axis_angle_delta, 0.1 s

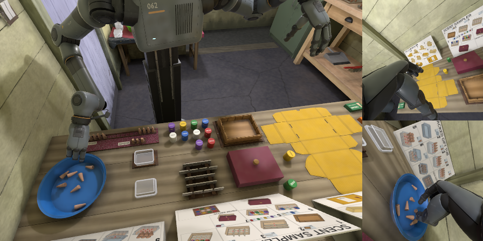R 355 -482 926, 8 -47 -88, 98 -11 15, 9, tips 16 28 124, 25 64 125, 6 44 75, -13 40 67. L 371 421 1226, 1 0 -100, -98 -17 -1, 96, tips 17 13 122, 29 -106 123, 6 -107 125, -18 -107 121. Base. Camera 796 -207 1551, -59 21 -78, 35 94 -1

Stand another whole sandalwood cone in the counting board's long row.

right position: 3.7 -2.0 -0.7; rotation: 0.94 0.21 0.28 14.2; gripper: 0.9; thumb: 0.0 0.0 0.0; index: 0.1 0.0 0.0; middle: 0.0 0.0 0.0; ring: 0.0 0.0 0.0
left position: 0.0 0.0 0.0; rotation: 0.33 0.94 0.05 0.1
base: 0.0 0.0 0.0
